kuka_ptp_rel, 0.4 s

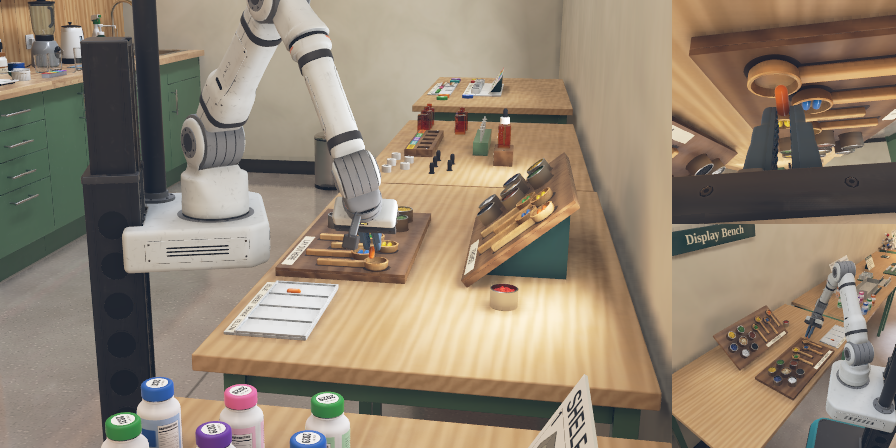R joints 62 36 111 34 68 26, 350 -300 69, 24 64 -73, -93 36 0, 9. Torso joints 474. Base. Camera 58 -1883 541, 13 96 -26, 99 -14 -1

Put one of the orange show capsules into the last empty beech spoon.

PTP_REL {A1 -0.54, A2 0.52, A3 0.11, A4 0.41, A5 -0.18, A6 -0.55}
GRIP(8.7)
